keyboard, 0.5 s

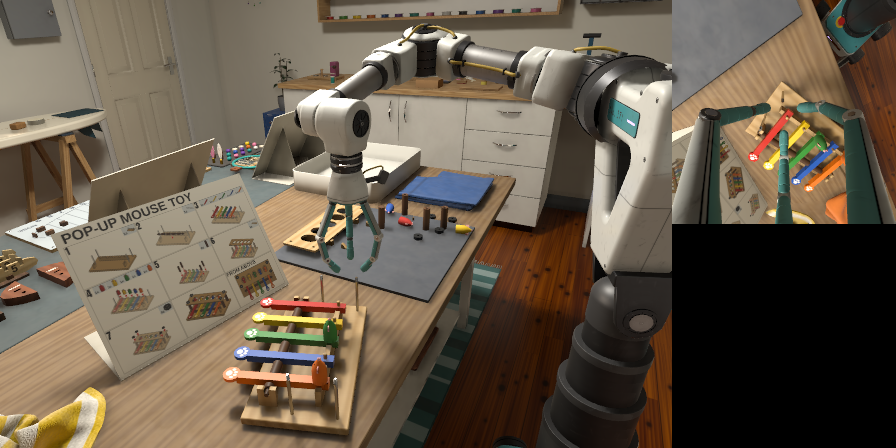R 10 465 776, 1 100 0, -3 0 -100, 47, tips 0 -30 199, 26 15 199, -26 15 200. Base. Camera 612, -2 44 90, 100 4 0

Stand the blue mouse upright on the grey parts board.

> d33 f14 w124 i2 e11 x1
